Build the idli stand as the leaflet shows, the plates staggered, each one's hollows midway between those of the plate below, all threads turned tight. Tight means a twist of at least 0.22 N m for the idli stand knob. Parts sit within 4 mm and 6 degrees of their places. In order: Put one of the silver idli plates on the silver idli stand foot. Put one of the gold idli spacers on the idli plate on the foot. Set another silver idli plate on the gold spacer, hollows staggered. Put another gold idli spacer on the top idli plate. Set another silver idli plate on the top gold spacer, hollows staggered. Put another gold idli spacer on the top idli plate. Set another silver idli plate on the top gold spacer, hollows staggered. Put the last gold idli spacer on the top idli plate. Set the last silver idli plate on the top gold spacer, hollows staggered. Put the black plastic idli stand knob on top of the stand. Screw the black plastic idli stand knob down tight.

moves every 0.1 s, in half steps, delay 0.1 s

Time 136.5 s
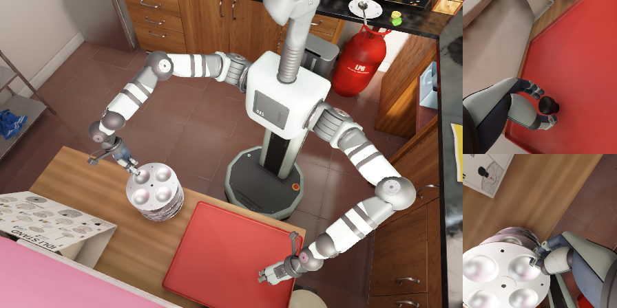C560 R414716354566555448462583540000t513534604i521542605m505543605r492536547e443649418 L535747273500600500593500536044t513486604i520430605m505430605r492466554e608660314

Lr500500501
hold
Ri495486493
hold
R503500502
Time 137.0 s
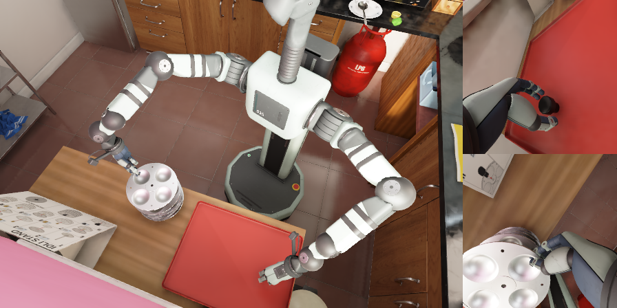C560 R414716354566555448462583540000t513534604i520542605m505543605r492536547e443649418 L535747273500600500593500537048t513491604i520430606m505430605r492466555e608660314

hold
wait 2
R502500501 Lt500496500i500503500m500504500
R504502501500498497500 L500498503502500501500t500495500i500505500m500505500
R504504501 Lt500495500m500505500
